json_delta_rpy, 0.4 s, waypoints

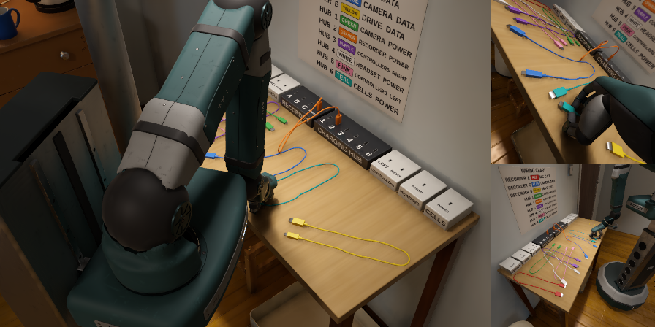R 90 405 -5, -9 3 -100, 24 97 1, 2, tips 18 35 106, 19 59 107, 6 45 63. Base. Camera 335 -365 897, -25 69 -68, 95 29 -5

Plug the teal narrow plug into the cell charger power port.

{"arm": {"position": {"x": -1.4, "y": 0.2, "z": -1.8}, "rotation": {"roll": 2.3, "pitch": 10.6, "yaw": -14.0}, "grip": 0.00, "thumb": {"thumb_x": 0.4, "thumb_y": 3.5, "thumb_z": -1.4}, "index": {"index_x": 0.4, "index_y": -3.9, "index_z": -1.8}, "middle": {"middle_x": 0.0, "middle_y": 0.1, "middle_z": 0.0}}}
